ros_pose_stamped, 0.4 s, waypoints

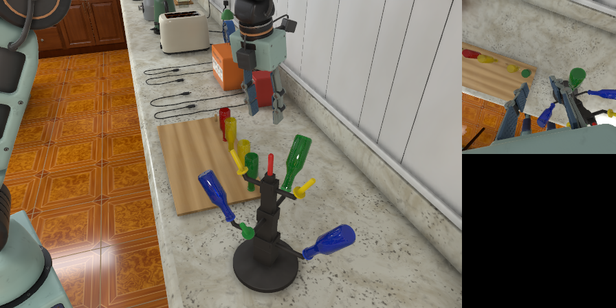R 604 -60 299, 18 1 -98, 18 -98 2, 55. Base. Camera 101 -559 680, 51 64 -58, 77 -64 -2
pose: {position: {x: 0.6037, y: -0.0604, z: 0.2990}, orientation: {x: 0.992, y: 0.091, z: 0.090, w: 0.002}}
gripper: {position: 0.0551}
base: {forward: 0.0000, left: 0.0000, turn_left: 0.000}

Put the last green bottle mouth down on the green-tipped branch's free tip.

pose: {position: {x: 0.6137, y: 0.0004, z: 0.1711}, orientation: {x: 0.992, y: 0.091, z: 0.088, w: -0.007}}
